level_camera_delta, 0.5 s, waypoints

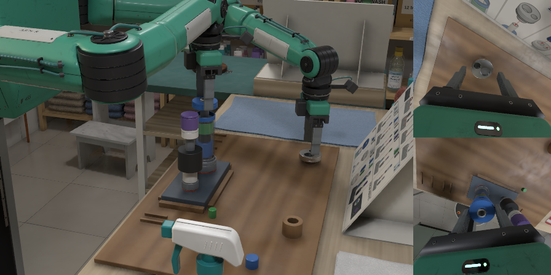R -1 413 1203, -1 100 0, 24 0 -97, 57. L 266 554 1290, 0 100 0, 4 0 -100, 72. Base. Camera 619, 0 39 92, 100 -1 0

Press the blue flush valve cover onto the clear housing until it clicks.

R500512500500500500490 L500500500500500500500 B500500500
